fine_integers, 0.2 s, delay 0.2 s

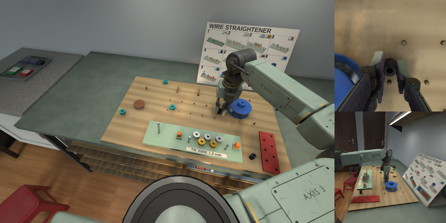R 707 -128 798, 0 0 -100, 0 100 0, 16. Base. Camera 231 16 1316, 62 13 -77, 21 -98 0
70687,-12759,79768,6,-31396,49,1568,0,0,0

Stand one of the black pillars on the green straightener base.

70549,-12632,81176,-63,-31395,49,900,-8,-27,-1
